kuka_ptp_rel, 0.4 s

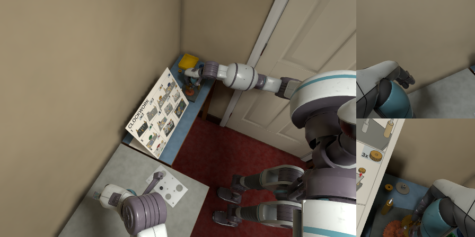R joints 0 43 7 112 19 -72 44, 541 -539 855, 2 -1 -100, 85 -53 2, 1, tips 21 41 153, 25 71 155, 9 54 83. L joints 81 66 -67 128 55 -80 61, 595 249 1149, 0 0 -100, -100 0 0, 119, tips 21 14 152, 30 -130 154, 6 -130 154. Torso joints 553. Base. Camera 403 280 1897, 12 -47 -88, -96 -28 2

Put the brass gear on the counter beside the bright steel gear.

R: PTP_REL {A1 0.72, A2 1.50, A3 1.62, A4 2.69, A5 2.18, A6 -3.72, A7 -0.15}
R: GRIP(0.0)
R: SET_middle({middle_x 0.0, middle_y 1.1, middle_z -2.3})
